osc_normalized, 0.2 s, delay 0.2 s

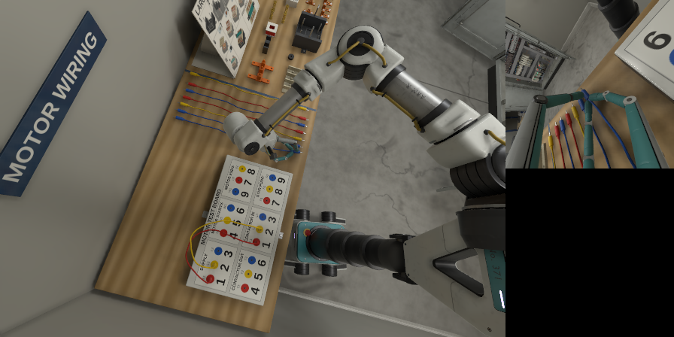R 333 -363 23, -77 -5 -64, 64 3 -77, 10, tips 0 -20 200, 8 1 197, -6 1 197. Base. Camera 565 -60 847, -10 -25 -96, -99 -7 12

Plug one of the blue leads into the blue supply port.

[0.067, 0.110, 0.291, 0.007, -0.128, 0.013, 0.87, 0.000, 0.000, 0.000, 0.000, 0.000, 0.000, 0.000, 0.000, 0.000, 0.000, 0.000, 0.000]
